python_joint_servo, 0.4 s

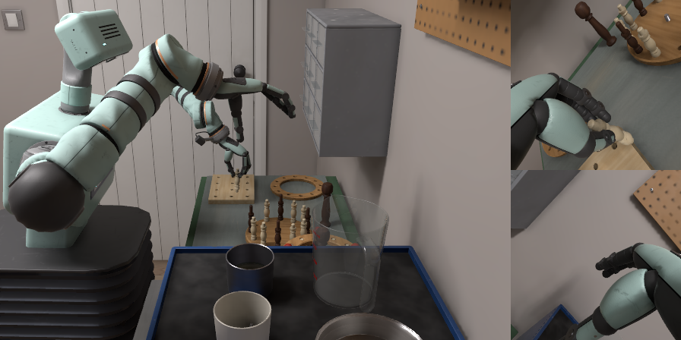R joints 91 92 -34 124 103 -87 77, 496 -235 444, 43 8 -90, 88 17 43, 81, tips 13 -10 103, 18 89 104, 3 90 105. L joints 46 98 -43 141 71 -67 87, 422 285 124, -1 0 -100, -100 10 1, 9, tips 13 -28 104, 20 -48 105, 5 -51 105. Torso joints 180. Base. Camera 484 -1071 710, -1 92 -39, 100 1 0
right.servo_j([1.591, 1.608, -0.586, 2.158, 1.800, -1.524, 1.335])
right.gripper.move(0.081)
right.move_thumb(0.013, -0.010, 0.103)
right.move_index(0.018, 0.089, 0.104)
right.move_middle(0.003, 0.090, 0.105)
left.servo_j([0.797, 1.716, -0.755, 2.464, 1.238, -1.176, 1.510])
left.gripper.move(0.009)
left.move_thumb(0.013, -0.028, 0.104)
left.move_index(0.020, -0.048, 0.105)
left.move_middle(0.005, -0.051, 0.105)
torso.move(0.180)
base.move(0.000, 0.000, 0.000)

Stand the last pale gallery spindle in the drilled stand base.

right.servo_j([1.591, 1.611, -0.585, 2.159, 1.802, -1.522, 1.335])
left.servo_j([1.069, 1.280, -0.883, 2.373, 1.326, -1.616, 1.691])
left.gripper.move(0.000)
left.move_thumb(0.012, -0.035, 0.102)
left.move_index(0.019, -0.045, 0.104)
left.move_middle(0.005, -0.046, 0.103)
